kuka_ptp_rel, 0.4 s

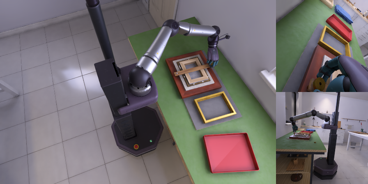R joints -38 81 -53 51 21 78 109, 651 76 918, 0 0 -100, -22 -98 0, 23, tips 16 27 124, 24 65 125, 6 64 125, -10 40 63, -21 39 57. Torso joints 782. Base. Camera -83 -459 1989, 12 43 -90, 94 -35 -4

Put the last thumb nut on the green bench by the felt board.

PTP_REL {A1 -6.46, A2 -10.11, A3 5.32, A4 24.25, A5 -7.44, A6 -38.41, A7 -32.60}
GRIP(7.7)
SET_index({index_x 0.0, index_y -1.3, index_z 0.6})
SET_middle({middle_x -0.2, middle_y -1.3, middle_z 0.2})
SET_ring({ring_x 0.1, ring_y 0.0, ring_z -4.4})
SET_little({little_x 0.1, little_y 0.4, little_z -2.8})
